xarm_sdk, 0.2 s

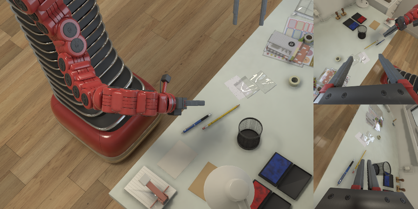R 669 -28 135, 34 71 -62, 80 13 58, 8. L 663 253 296, 32 -56 -77, -73 -66 17, 80. Camera 1178 -673 1530, -38 34 -86, 76 64 -9
right.set_servo_cartesian([669.0, -28.5, 135.2, 136.6, -31.9, 125.5])
right.set_gripper_position(85)
left.set_servo_cartesian([663.3, 252.6, 296.4, 167.7, -38.4, -40.5])
left.set_gripper_position(850)

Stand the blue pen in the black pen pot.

right.set_servo_cartesian([662.6, -55.6, 117.8, 143.0, -40.4, 116.7])
right.set_gripper_position(287)
left.set_servo_cartesian([663.3, 252.5, 296.5, 167.7, -38.3, -40.5])
